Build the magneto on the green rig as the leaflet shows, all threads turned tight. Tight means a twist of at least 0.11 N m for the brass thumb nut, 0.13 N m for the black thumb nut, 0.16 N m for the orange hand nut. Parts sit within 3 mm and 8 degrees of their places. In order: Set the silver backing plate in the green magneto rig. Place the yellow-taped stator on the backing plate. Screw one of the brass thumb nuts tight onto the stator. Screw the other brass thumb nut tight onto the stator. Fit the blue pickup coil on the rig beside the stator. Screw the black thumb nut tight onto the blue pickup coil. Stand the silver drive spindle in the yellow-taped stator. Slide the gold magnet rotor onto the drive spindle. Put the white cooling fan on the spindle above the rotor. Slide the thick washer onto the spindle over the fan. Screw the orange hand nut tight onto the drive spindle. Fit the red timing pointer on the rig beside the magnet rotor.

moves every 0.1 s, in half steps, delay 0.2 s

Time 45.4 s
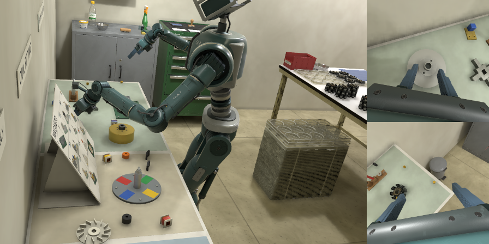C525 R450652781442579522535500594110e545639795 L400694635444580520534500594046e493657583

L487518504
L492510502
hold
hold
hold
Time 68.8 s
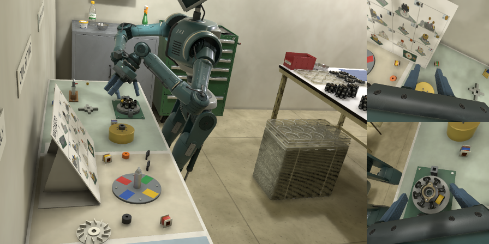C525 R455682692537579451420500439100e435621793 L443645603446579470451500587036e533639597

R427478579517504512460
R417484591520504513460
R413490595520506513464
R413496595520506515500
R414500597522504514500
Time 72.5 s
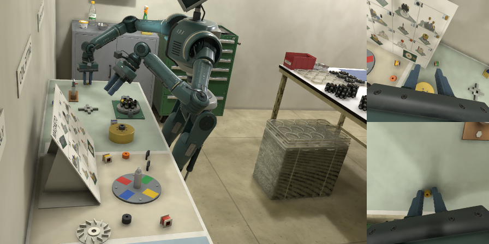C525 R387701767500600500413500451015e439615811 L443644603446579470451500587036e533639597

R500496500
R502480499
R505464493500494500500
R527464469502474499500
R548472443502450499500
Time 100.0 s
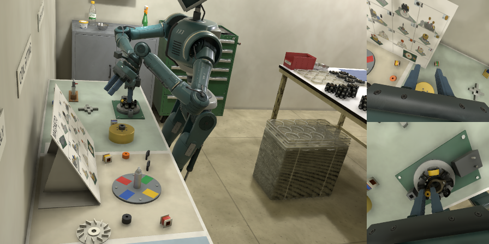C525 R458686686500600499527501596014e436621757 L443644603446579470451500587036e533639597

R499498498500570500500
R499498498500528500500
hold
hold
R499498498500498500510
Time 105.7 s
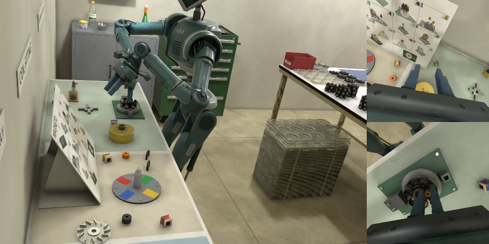C525 R458686686501600499474499403014e435612756 L443644603446579470451500587036e533639597

R499500498500620500500e500504500
R499500498500620500500
R499500498500620500500
R499500498500620500500
R498500501500622500500
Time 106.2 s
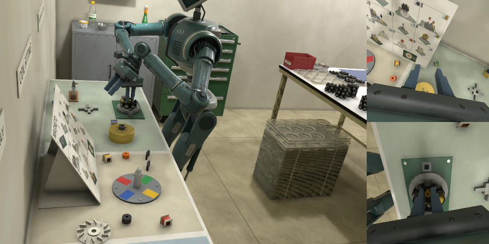C525 R458686686500600499402500478014e435614756 L443644603446579470451500587036e533639597

R498500501500620500500
R500500500500594500500
R500500500500546500500
R500500500500514500500
hold
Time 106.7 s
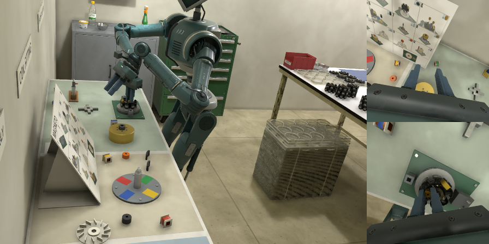C525 R458686686500600499426501567014e435616757 L443644603446579470451500587036e533639597

hold
R500500500500544500500
R500500500500588500500
R500500500500606500500
R502500499500598500500
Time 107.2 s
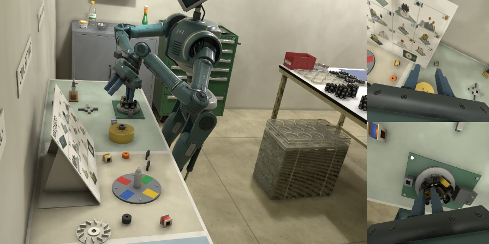C525 R458686686500600499444501583014e435617757 L443644603446579470451500587036e533639597

R502500499499564498500
R502500499499524498500
R502500499500506500500
hold
hold
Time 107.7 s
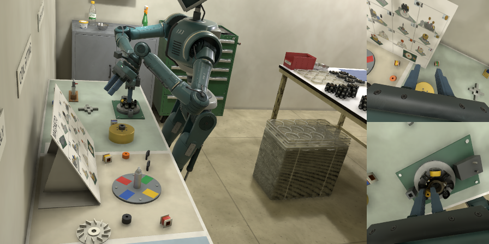C525 R458686686500600499497501600014e435619757 L443644603446579470451500587036e533639597

R502500499500500500521
hold
hold
hold
R498500501
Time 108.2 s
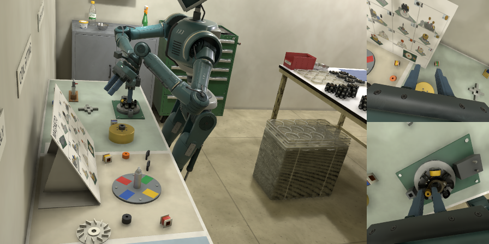C525 R458685686500600499498501600029e435619757 L443644603446579470451500587036e533639597

hold
R498496501
R498480505500498500500
R496462515500494500500e492472515
R489458552500482500500e484464550
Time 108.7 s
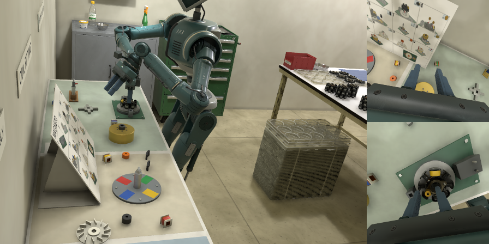C525 R458684686500600499497501600035e435619758 L443645603446579470451500587036e533639597

R481464589500470500500
R476472616501460497500
R473478624501456497500
R472488627502456499500
R474496626502456499500
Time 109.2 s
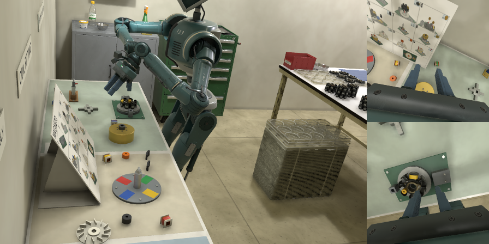C525 R452675710500600499469501595035e432611782 L443644603446579470451500587036e533640597

R473500628502456499500
R473500628500456500500e554482634
R473500628500454500500
R474500626502454499500
R474502626502456499500
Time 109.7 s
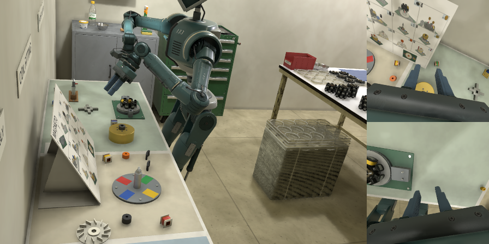C525 R445674744500600498434501575035e443607819 L443644603446579470451500587036e533639597

R471504625500456500500
R472508627500454500500
R473514624500456500500
R477522609500460500500
R480528592503466501500
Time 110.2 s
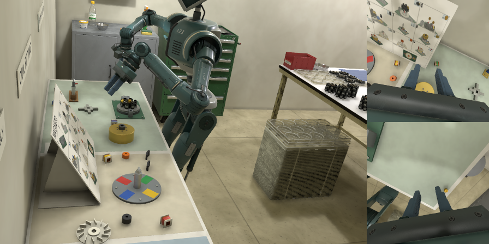C525 R437676778500600499409501542035e470607844 L443644603446579470451500587036e533639597

R488536557503478501500
R495538522
R498526505500498500500
hold
hold
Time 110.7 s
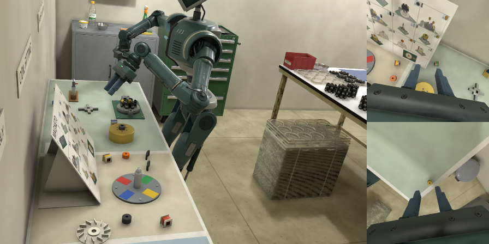C525 R434684791500600500404500526035e478607848 L443645603446579470451500587036e533639597

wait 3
R501500497
hold
R499500498
hold
hold
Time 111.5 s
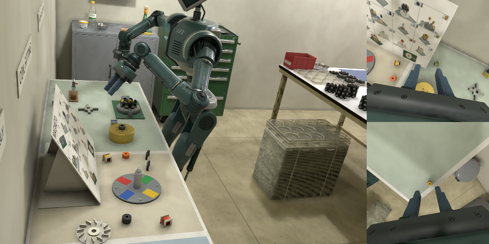C525 R434684791500600500404500527035e478607848 L443644603446579470451500587036e533639597

R499516503
R497534504
R496546506
R496550506
R497546504
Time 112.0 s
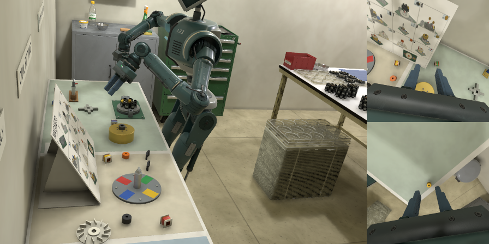C525 R434690792500600500404500527035e476608848 L443644603446579470451500587036e533639597

R500542500
R500532500
R500522500
R500512500
hold
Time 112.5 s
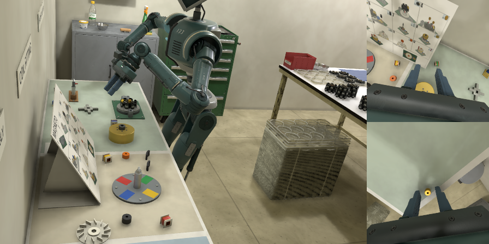C525 R433700792500600500404500526035e473611846 L443644603446579470451500587036e533639597

R500500500
hold
R500500500502500499465
hold
hold
hold
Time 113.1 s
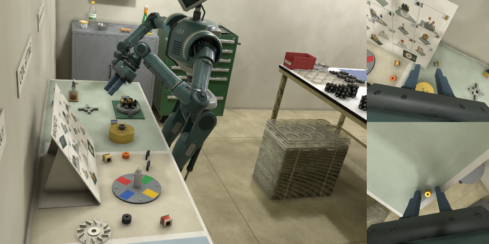C525 R433701792500600500404500526025e472611845 L443644603446579470451500587036e533639597

hold
hold
R500496500
R501478497500498500500
R502462490500490500500
R508464465498468501500e489490496
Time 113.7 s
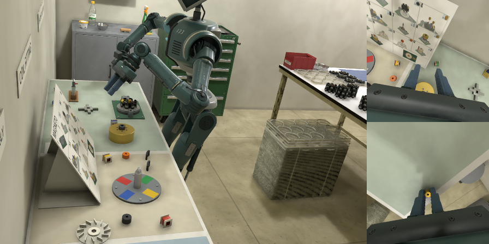C525 R433700792500600500404500526014e473611846 L443644603446579470451500587036e533639597

R512476441500444500500e468496484
R514482429500432500500e455500475
R518486427500430500500e449498469
R516486428500430500500e448498465
R516486428500430500500
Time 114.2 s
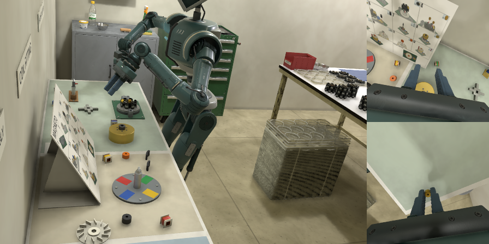C525 R436693779500600500401500484014e465609841 L443645603446579470451500587036e533640597

R515486426500430500500
R515486426500430500500
R516484428499432498500
R516484428497432499500
R516486428498430501500e451492435
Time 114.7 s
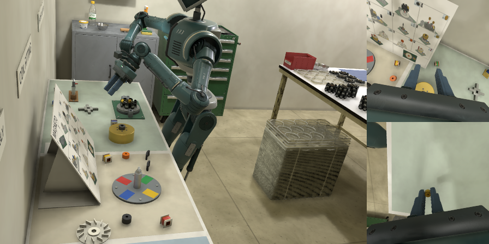C525 R441689759499600500431500427014e450610828 L443644603446579470451500587036e533639597

R516486428500430500500
R515486426500430500500
R515486426499430498500
R516486428499430498500
R514486429498430501500
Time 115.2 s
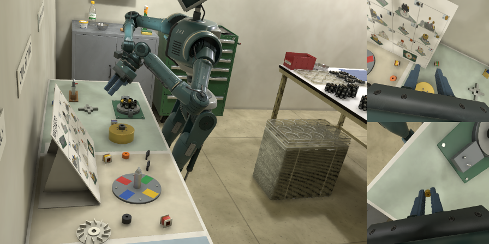C525 R445685740499600500490500401014e438608809 L443644603446579470451500587036e533639597

R514486427498430501500
R516486428500432500500e479488419
R515484426500430500500e482484417
R516486428500430500500
R516486428499430498500
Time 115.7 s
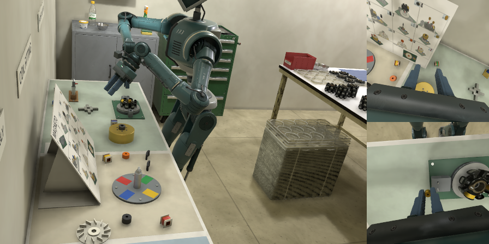C525 R450681720500600499552500415014e432606788 L443644603446579470451500587036e533639597

R514486429499432498500
R514488429498432501500
R514496433498438501500
R510514457500458500500
R504530480499480498500
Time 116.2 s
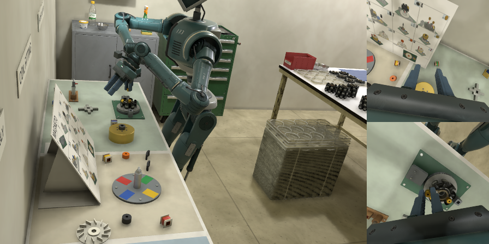C525 R454677700500600499593499463014e432605769 L443644603446579470451500587036e533639597

R500524496
hold
hold
R500500500501500502500
R500500500
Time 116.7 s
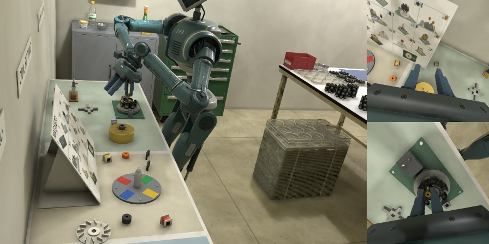C525 R455682696501600499597499477014e432608766 L443644603446579470451500587036e533639597

hold
hold
R501502502
R501504502
R500510500
R500514500
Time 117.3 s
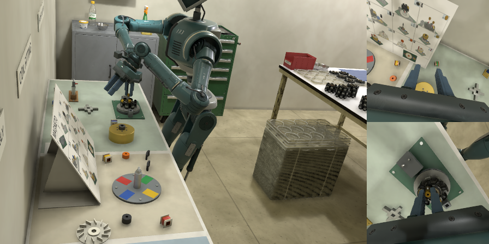C525 R455682696500600499597499477014e432608766 L443644603446579470451500587036e533639597

R500514500
R500510500
R500506500
hold
hold
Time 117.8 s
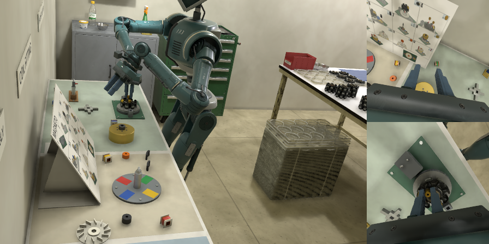C525 R455685696500600499597499477014e432609765 L443644603446579470451500587036e533639597

hold
R500500500500546500500
R500500500500592500500
R500500500500610500500
R500500500500612500500
R500500500500612500500
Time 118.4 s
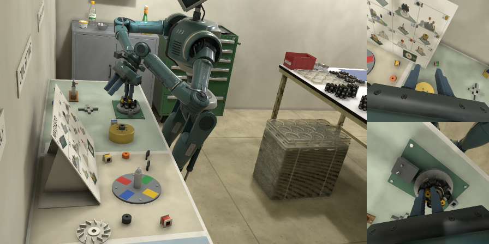C525 R455685696500600499579499438014e432611766 L443644603446579470451500587036e533639597

R500500500500612500500
R500500500500612500500e500502500
R500500500500612500500
R500500500500612500500
R500500500500612500500
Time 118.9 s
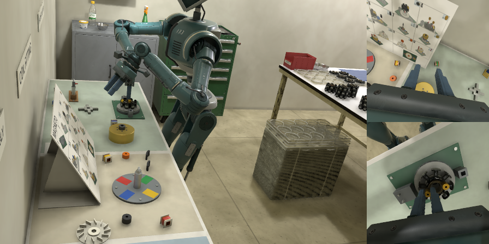C525 R455685696500600499487499401014e432613766 L443644603446579470451500587036e533640597

R500500500500612500500
R500500500500612500500
R500500500500612500500
R500500500500614500500
R500500500500612500500
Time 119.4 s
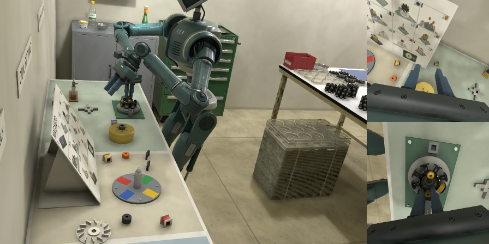C525 R455685696500600499408499460014e433617767 L443644603446579470451500587036e533640597

R500500500500612500500
R500498500500614500500
R500498500500612500500
R502498499500612500500
R502498499500612500500
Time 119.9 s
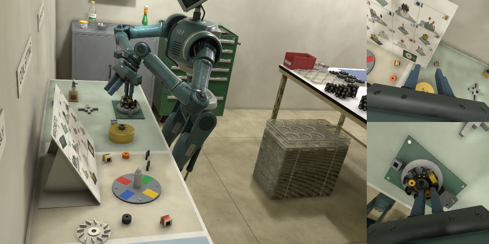C525 R455685696500600499420500560014e434622768 L443645603446579470451500587036e533640597

R502498499498612501500
R502498499498612501500
R502498499499612498500
R502498499499612498500
R502498499500612500500
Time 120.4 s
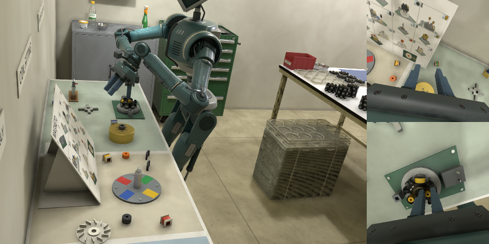C525 R455685696500600499510501599014e435628769 L443644603446579470451500587036e533640597

R502498499500604500500
R502498499500566500500
hold
R502498499498504501500
hold
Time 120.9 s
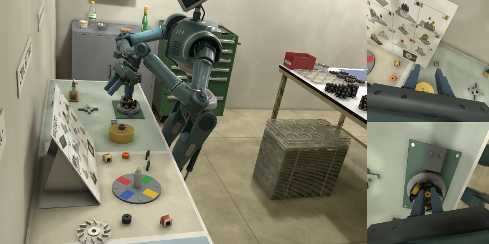C525 R455685697500600500579500561014e436632769 L443644603446579470451500587036e533640597

hold
R502498499500500500510
hold
hold
hold
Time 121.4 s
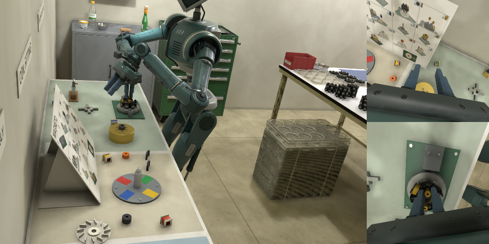C525 R455685696500600499580501560024e436632769 L443644603446579470451500587036e533640597

R498502501500492500500
R500500500500450500500
R500500500500408500500
R500500500500388500500
R498500501500382500500
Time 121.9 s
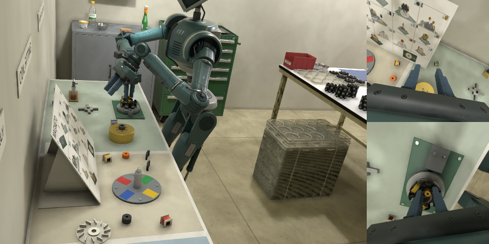C525 R455685696500600499554501584024e436630769 L443645603446579470451500587036e533640597

R500500500500380500500
R500500500500382500500
R502500499500382500500
R500500500500382500500e494470496
R500500500500382500500
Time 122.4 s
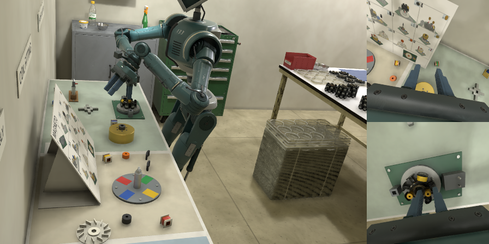C525 R455685696500600499450501587024e434624769 L443644603446579470451500587036e533640597

R500500500500382500500
R500500500500382500500
R500498500500382500500
R498500501500382500500
R500500500500382500500
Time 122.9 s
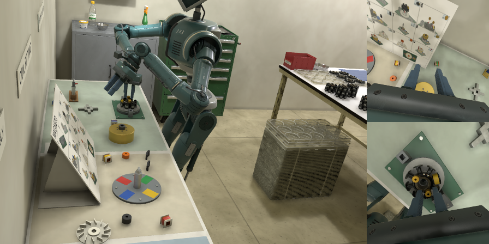C525 R455685696500600499400500496024e433618767 L443645603446579470451500587036e533639597

R500500500500382500500
R500500500500382500500
R500500500500382500500
R500500500500382500500
R500500500500382500500
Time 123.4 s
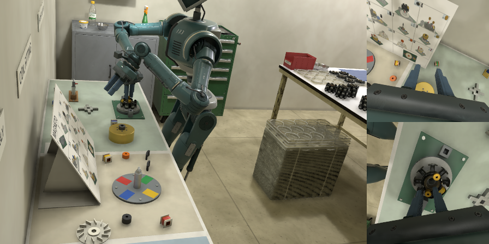C525 R455685696500600499458499409024e433614767 L443644603446579470451500587036e533639597

R500500500500382500500
R500500500500382500500
R500500500500382500500
R500500500500382500500
R500500500500380500500
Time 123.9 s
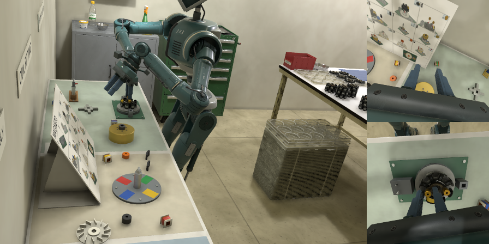C525 R455685696500600499561499421024e432611766 L443644603446579470451500587036e533639597

R500500500500382500500
R500500500500390500500e499482498
R498500501500430500500
R498500501501474502500
R500500500
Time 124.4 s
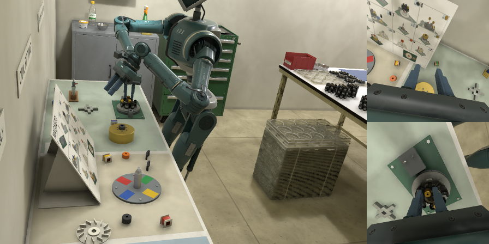C525 R455685696500600499600500504024e432608765 L443644603446579470451500587036e533639597

hold
R500500500500500500476
hold
hold
R500500500
